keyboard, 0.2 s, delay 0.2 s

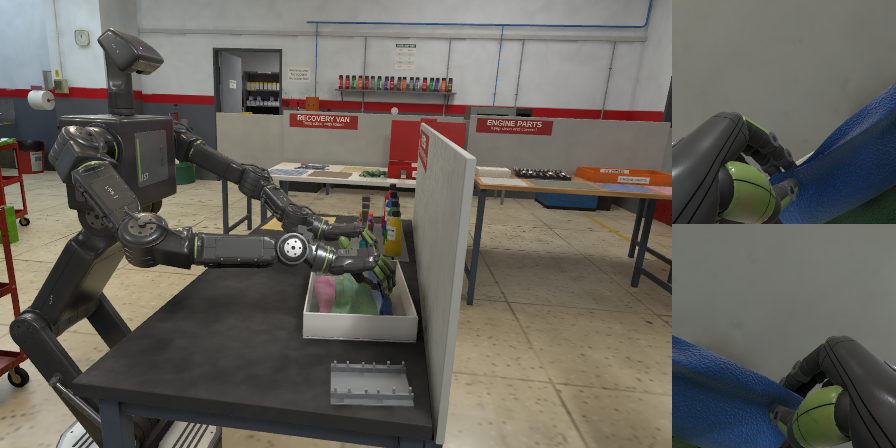R 119 388 936, 61 79 8, 79 -61 -3, 0, tips 16 42 122, 19 58 126, 4 57 125, -12 50 122, -27 52 110. L 100 396 1143, 60 79 -11, -80 60 1, 2, tips 16 -44 122, 22 -60 126, 4 -60 125, -13 -55 122, -28 -56 109. Base. Camera 481, 1 25 97, 100 -4 0

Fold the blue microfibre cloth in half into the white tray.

R> d5 r3 s1 L> d5 r2 x2
